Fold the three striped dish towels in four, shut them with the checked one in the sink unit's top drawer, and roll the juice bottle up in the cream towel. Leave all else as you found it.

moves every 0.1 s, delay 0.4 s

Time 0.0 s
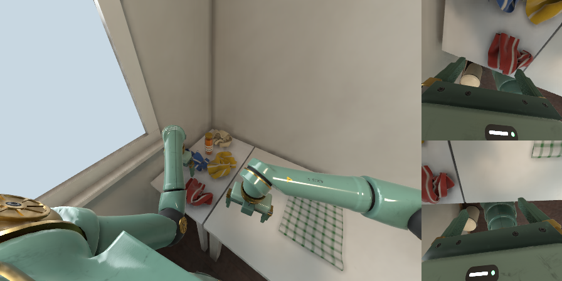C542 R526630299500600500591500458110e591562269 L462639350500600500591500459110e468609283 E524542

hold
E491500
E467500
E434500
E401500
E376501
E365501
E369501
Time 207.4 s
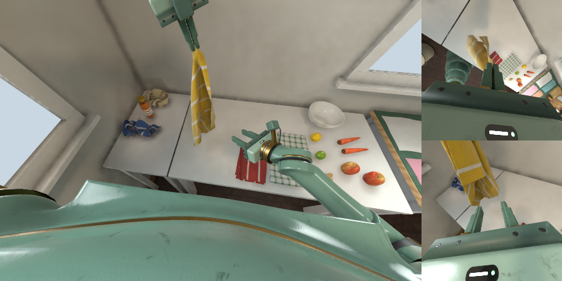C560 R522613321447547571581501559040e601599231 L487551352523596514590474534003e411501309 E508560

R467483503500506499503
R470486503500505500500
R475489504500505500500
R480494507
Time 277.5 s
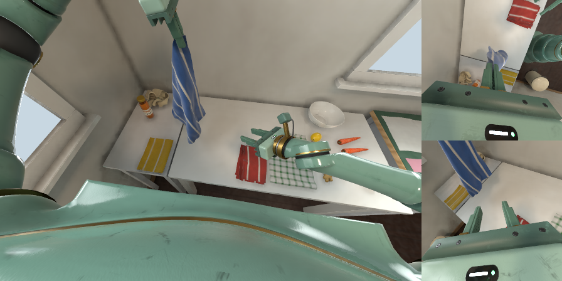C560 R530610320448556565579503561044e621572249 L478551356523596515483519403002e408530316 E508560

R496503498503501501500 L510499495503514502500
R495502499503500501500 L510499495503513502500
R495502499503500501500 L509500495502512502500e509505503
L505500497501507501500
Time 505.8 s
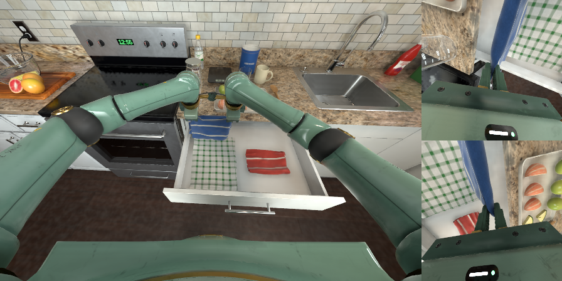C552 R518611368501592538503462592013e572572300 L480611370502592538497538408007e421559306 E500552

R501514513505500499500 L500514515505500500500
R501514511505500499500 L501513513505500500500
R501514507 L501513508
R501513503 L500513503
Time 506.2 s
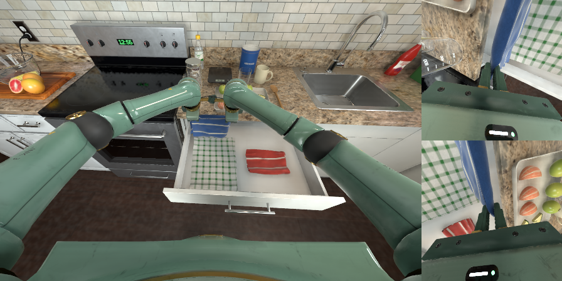C552 R518617375501589545503455589013e569573299 L480617379501589545497545411007e425563305 E500552

R500513498 L500513499500500499500
R500513496499500500500 L499513497
R500513495 L500513495499500500500
R500513495 L500513494
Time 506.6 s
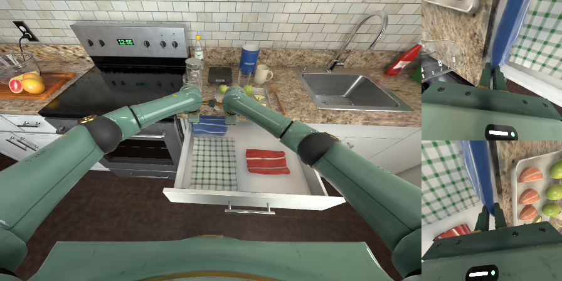C552 R519624380502587549503451587013e566575299 L480623383501587549497550413007e429565305 E500552

R501513494499500500500 L500513493499500500500
R500513494498500501500 L499513492498500500500
R500512494498500500500 L499513491498500500500
R500512493497500500500 L499513490498500500500
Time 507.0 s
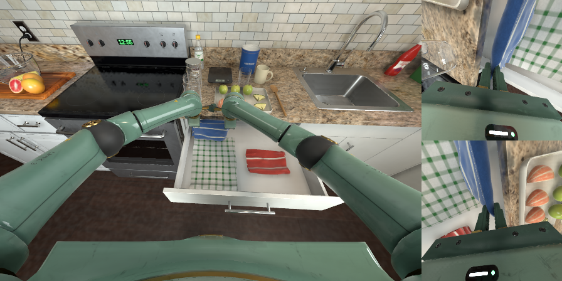C552 R518629378502587549503451587013e566577298 L480629382502587548497549413007e430568304 E500552

R500513491 L499513489498500500500
R500514491498500500500 L500513489497500500500
R500514489497500500500 L500514487497500501500
R500514488496500500500 L500514486497500501500
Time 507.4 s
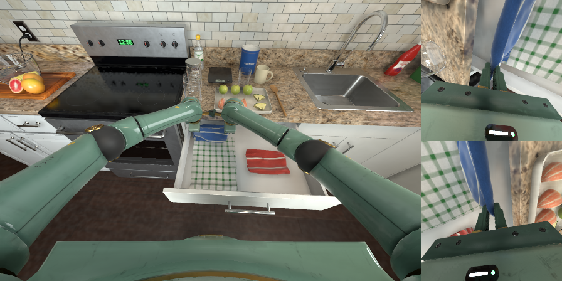C552 R518635376502589546503454589013e565579297 L480635379502589546497546411007e430571303 E500552

R500515486496500500500 L500514486497500500500
R500515485497500500500 L500515485496500500500
R500515485497500500500 L499515485496500500500
R499515485496500500500 L499515485496500500500
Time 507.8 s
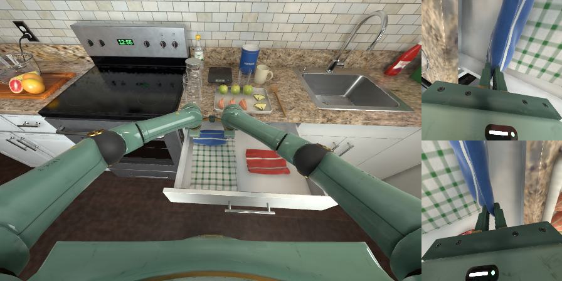C552 R518641372501591542503458590013e565582295 L480641374501590543497543410007e429574301 E500552

R499515486496500500500 L499515485496500500500
R500515486497500500500 L500515485497500500500
R500515485497500500500 L500515485497500500500
R500515485496500500500 L499516484496500500500
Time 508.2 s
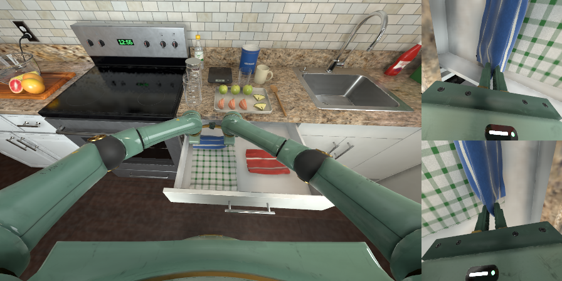C552 R518648366501593538503462593013e566585293 L480648368501593538497538407007e428577299 E500552

R500515485496500500500 L499515485496500500500
R500514486497500500500 L499514486497500500500
R500508491 L500508491498500500500
R500503497499500500500
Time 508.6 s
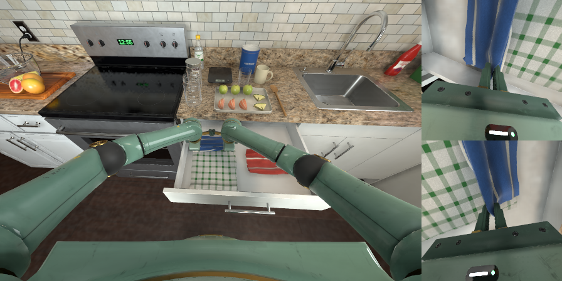C552 R518654361501594534503466594012e566588290 L480654362501594534497534406007e428580297 E500552

L500500499
R500499500
hold
hold
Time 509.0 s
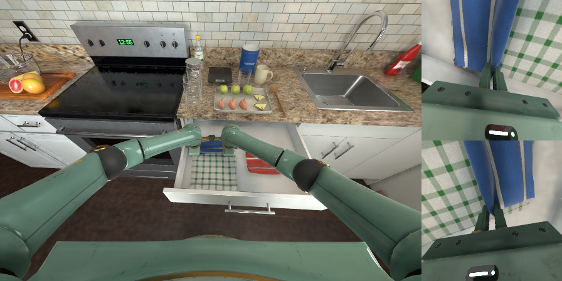C552 R518660355501596530503470595012e566590288 L479660357502596529497529404007e428583296 E500552

hold
R500499499 L499499500
hold
hold
hold
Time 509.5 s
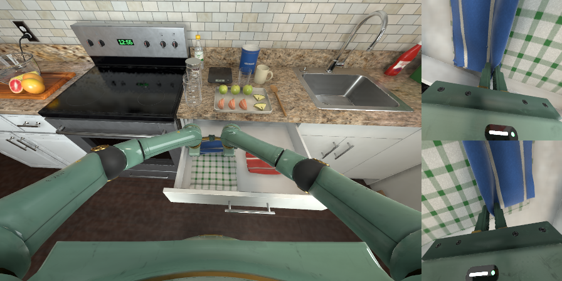C552 R518660355501596529503471596012e566590288 L479660357502596529497529404007e428583296 E500552

R502490508503500500500 L501490508502500500500e500493505
R503480516505500500500 L502480516505500500500
R503476520505500500500 L502475520506500500500
R503476520505500500500 L502476520506499500500
R503475519506500500500 L502475520505499500500
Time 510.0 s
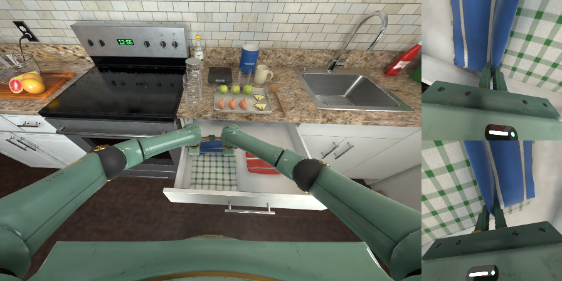C552 R518660355501596529503471596012e566590288 L479660357502596529497529404007e427583296 E500552

R503475518506500500500 L501475520505500500500
R502475516505500500500 L501475518505500501500
R501475515504500499500 L500476517505500501500
R500475514504500499500 L500475516504500500500
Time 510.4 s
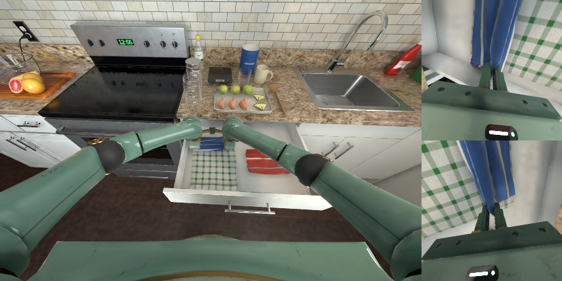C552 R519650363501593536503464593013e567587291 L480650365502593536497536407007e428578299 E500552

R500476513503500500500 L500475515503500500500
R501474513503500500500 L500475515504500500500
R501475513504500500500 L500475515504500500500
R501475513504500500500 L500475515504500500500
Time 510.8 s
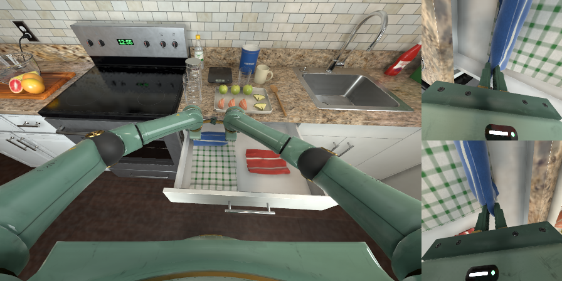C552 R520641369501591542503458591013e568583294 L481641372501591542497542409007e428574301 E500552

R501477512503500500500 L500477514503500500500
R500485507 L500485509
hold
hold
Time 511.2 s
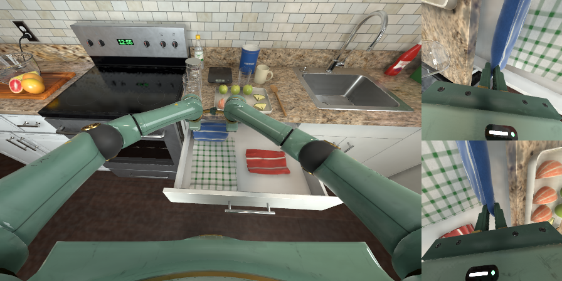C552 R520629376501588547503453588013e568579296 L481629379502588547497547412007e429569303 E500552

hold
hold
hold
hold
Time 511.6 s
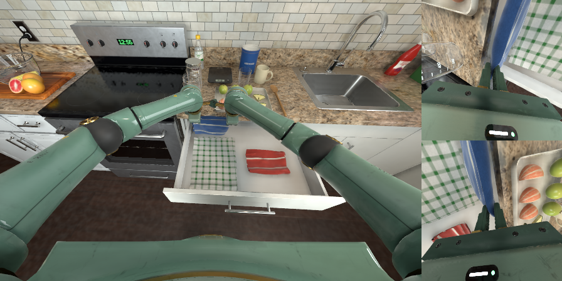C552 R520623379501587549503451587013e568576298 L481623383502587549497549413007e430566305 E500552

hold
hold
hold
hold
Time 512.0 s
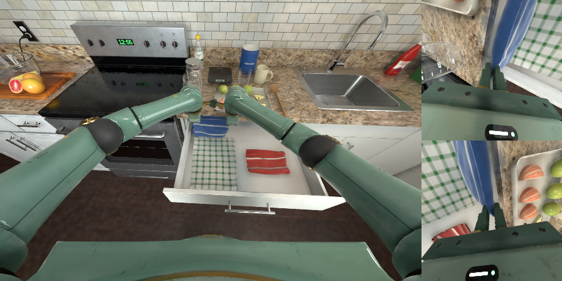C552 R520623379501587550503450587013e568576298 L481623383502587549497549413007e430566305 E500552

hold
hold
hold
hold
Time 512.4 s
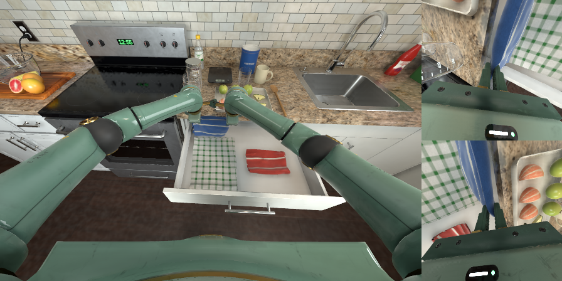C552 R520623379501587549503450587013e568576298 L481623383502587549497549413007e430566305 E500552

hold
hold
hold
hold
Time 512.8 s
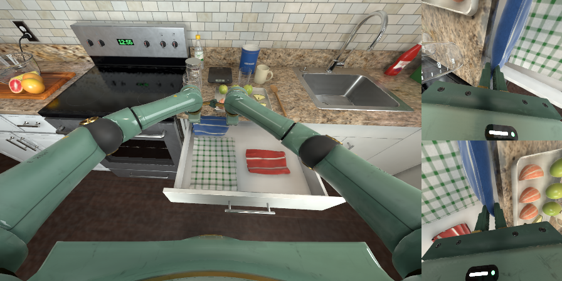C552 R520623379501587549503450587013e568576298 L481623383502587549497549413007e430566305 E500552

hold
hold
hold
hold
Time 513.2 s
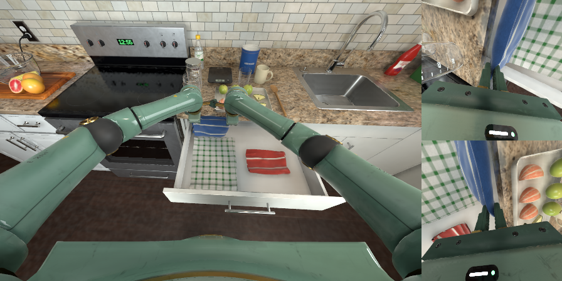C552 R520623379501587549503450587013e568576298 L481623383502587549497549413007e430566305 E500552

hold
hold
R501499498 L500504499
R501500497 L501509498
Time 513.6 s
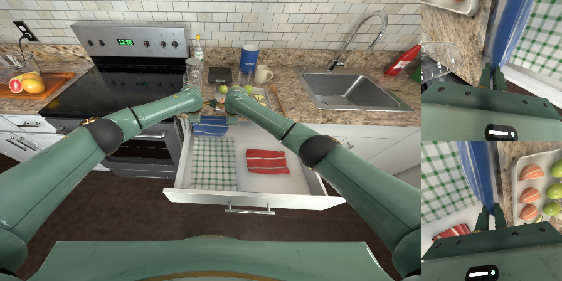C552 R520623379501587549503450587013e568576298 L481623383502587549497549413007e430566305 E500552

R502501495499500500500 L501511497499500500500
R501502494 L500511495
R500504492498500500500 L500511492499500500500
R500506490 L499511489498499501500e497502499
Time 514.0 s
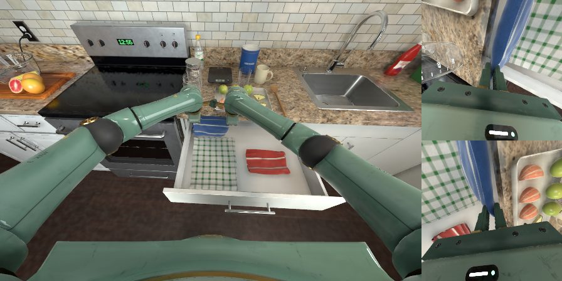C552 R520623379501587550503450587013e568576298 L481624383502587549497549413007e430567305 E500552

R501507488498500500500 L499509488497499501500e496501498
R501508488497500500500 L499508487497500500500
R500509488 L499509486498500500500
R500509488498500499500 L499510487498500500500
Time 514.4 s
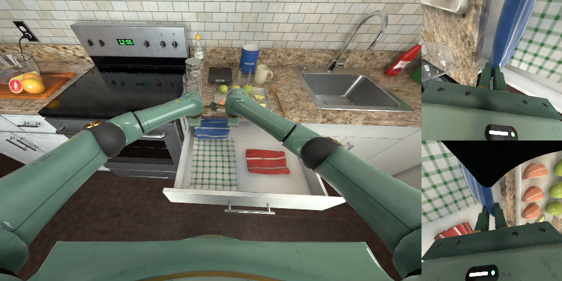C552 R520624377501588548503452588013e569577297 L482629381502588548497548412007e430569304 E500552

R500510490497500499500 L499510489497500500500
R500511491497500500500 L499510491497500501500
R500512492498500500500e501502498 L499510493498500501500
R501512493498500500500e501501499 L499510493498500500500
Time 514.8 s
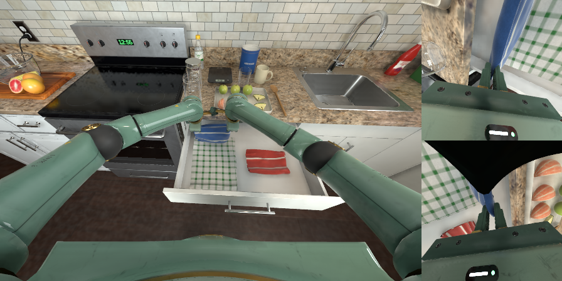C552 R520628372501589545503455589013e570580295 L481633376502589545497545411007e428570303 E500552

R500512493497500500500 L499511492498500500500
R500514492 L499512492498500500500
R500514490498500500500 L499512491497500500500
R500515488497500500500 L499512488497500501500
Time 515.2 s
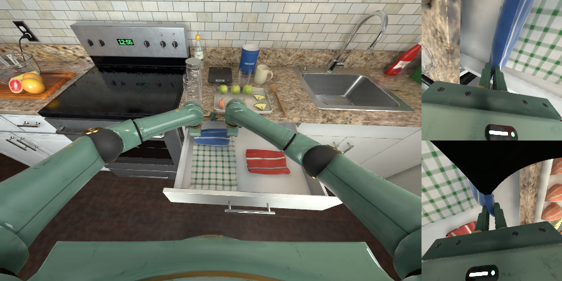C552 R520633368502591542503458591013e571582294 L481637372502591542497542409007e428572302 E500552

R500515486497500500500 L499513486497499501500
R500516486497500500500 L499513486497499500500
R500516486497501500500 L500513486497500500500
R500516486497501500500 L500514485
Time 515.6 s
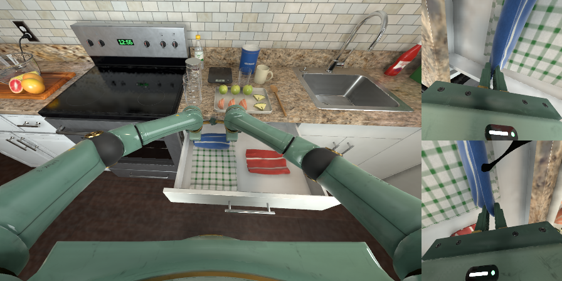C552 R520639365501592539503461592013e571583293 L481643369502592538497538408007e428575300 E500552

R500516485498500500500 L500514485498500500500
R500516485498499500500 L499514485497500500500
R500516486497500500500 L500513485497500500500
R500516485497500500500 L500513486497500500500
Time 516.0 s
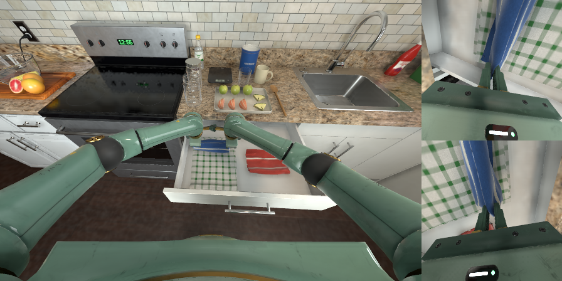C552 R520646359501594535503465594013e571587290 L481648363501594534497534406007e427578299 E500552

R500515485497500500500 L499514486497500500500
R500515486 L499512486497500500500
R500509492498500500500 L500507491
R500503497499500500500
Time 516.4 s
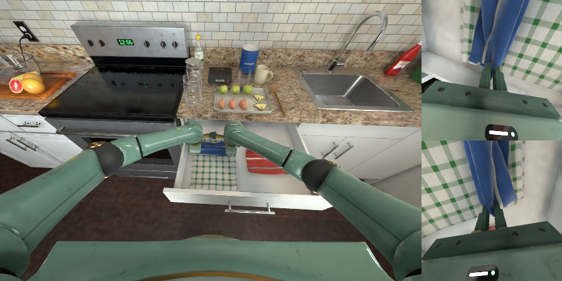C552 R520653353501595531503469595013e571590287 L481655357501595531497531405007e426581297 E500552

hold
hold
R500499495 L499499498
R500498491 L499499497
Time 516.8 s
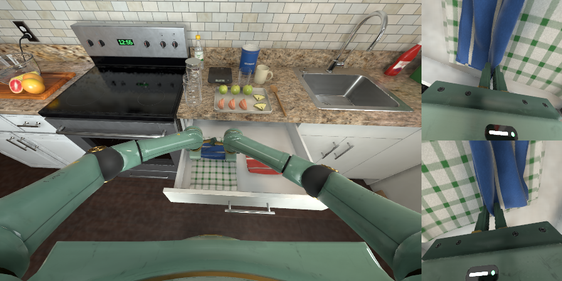C552 R519659348501596528503472596013e572592285 L481659352501596528497528404007e426583295 E500552

R499499489 L499499496
R499499489 L500499496
R499499490 L500499496
R499499489 L500499496
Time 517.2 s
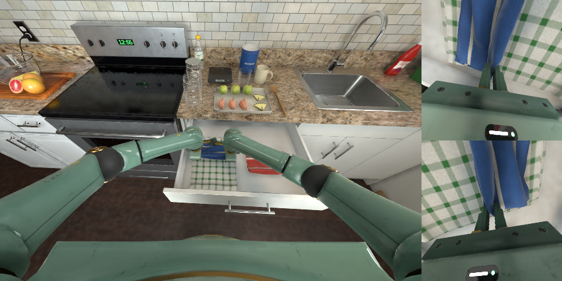C552 R519659347501596527503473596013e572592285 L481659351501596527497527404007e425583295 E500552

R499499489 L500499496
R499499490 L500499496
R500499494 L499499497
hold
